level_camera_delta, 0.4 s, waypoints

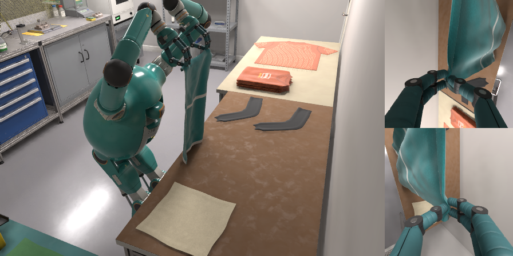R -40 430 1164, 58 77 -26, 71 -64 -30, 0, tips 0 -10 146, 12 5 147, -12 6 147. L 42 432 1360, 59 76 -25, -70 64 30, 0, tips 0 6 144, 12 -11 146, -12 -11 146. Base. Camera 1738, -1 53 85, 100 3 0

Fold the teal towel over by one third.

R557553475500500500500t500524487i500483491m500482491 L559552474500500501500t500481489i500516493m500515493 B500500500
